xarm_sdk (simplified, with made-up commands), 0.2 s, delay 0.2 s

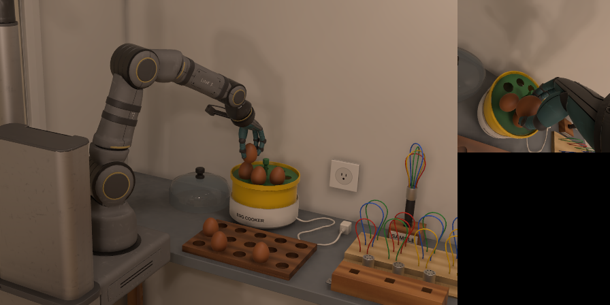R 509 -143 1053, -1 0 -100, 97 -23 -1, 36, tips 13 14 104, 17 63 106, 3 61 105. Base. Camera -1159 -934 1701, 84 43 -33, 47 -88 3
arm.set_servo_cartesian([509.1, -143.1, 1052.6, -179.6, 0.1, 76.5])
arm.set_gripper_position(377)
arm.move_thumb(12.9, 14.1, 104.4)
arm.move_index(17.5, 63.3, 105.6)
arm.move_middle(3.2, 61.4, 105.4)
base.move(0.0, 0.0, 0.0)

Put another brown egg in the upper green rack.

arm.set_servo_cartesian([574.1, -107.2, 1046.1, -180.4, 0.0, 66.5])
arm.set_gripper_position(217)
arm.move_thumb(11.9, 26.1, 102.4)
arm.move_index(17.0, 55.5, 104.5)
arm.move_middle(3.3, 57.0, 104.3)
